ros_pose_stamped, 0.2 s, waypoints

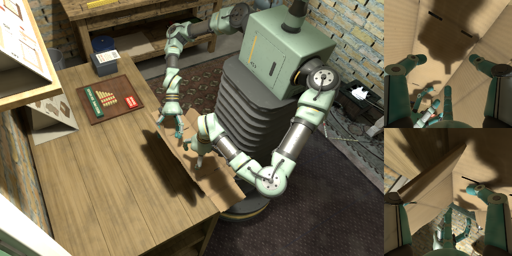R 438 -90 849, 37 70 -61, -91 40 -9, 86, tips 0 -55 147, 40 26 146, -45 26 147. L 400 65 869, 3 -12 -99, 53 85 -9, 92, tips 0 54 147, 47 -27 146, -46 -27 147. Base. Camera 791 547 1860, -36 -49 -79, -86 51 7
right_pose: {position: {x: 0.4383, y: -0.0899, z: 0.8492}, orientation: {x: -0.509, y: 0.741, z: 0.204, w: 0.389}}
right_gripper: {position: 0.0864}
right_thumb: {thumb_x: 0.0000, thumb_y: -0.0546, thumb_z: 0.1471}
right_index: {index_x: 0.0395, index_y: 0.0260, index_z: 0.1462}
right_middle: {middle_x: -0.0449, middle_y: 0.0257, middle_z: 0.1469}
left_pose: {position: {x: 0.4001, y: 0.0648, z: 0.8693}, orientation: {x: 0.273, y: 0.960, z: -0.054, w: 0.030}}
left_gripper: {position: 0.0920}
left_thumb: {thumb_x: 0.0000, thumb_y: 0.0542, thumb_z: 0.1468}
left_index: {index_x: 0.0468, index_y: -0.0274, index_z: 0.1461}
left_middle: {middle_x: -0.0461, middle_y: -0.0270, middle_z: 0.1466}
base: {forward: 0.0000, left: 0.0000, turn_left: 0.000}

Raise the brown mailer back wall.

right_pose: {position: {x: 0.4382, y: -0.0908, z: 0.8465}, orientation: {x: -0.508, y: 0.742, z: 0.208, w: 0.385}}
right_gripper: {position: 0.0880}
right_thumb: {thumb_x: 0.0000, thumb_y: -0.0538, thumb_z: 0.1471}
right_index: {index_x: 0.0445, index_y: 0.0254, index_z: 0.1465}
right_middle: {middle_x: -0.0446, middle_y: 0.0253, middle_z: 0.1469}
left_pose: {position: {x: 0.4080, y: 0.0391, z: 0.8204}, orientation: {x: 0.240, y: 0.971, z: 0.002, w: 0.002}}
left_gripper: {position: 0.0922}
left_thumb: {thumb_x: 0.0000, thumb_y: 0.0538, thumb_z: 0.1468}
left_index: {index_x: 0.0474, index_y: -0.0276, index_z: 0.1471}
left_middle: {middle_x: -0.0467, middle_y: -0.0265, middle_z: 0.1468}
base: {forward: -0.0001, left: -0.0003, turn_left: -0.001}
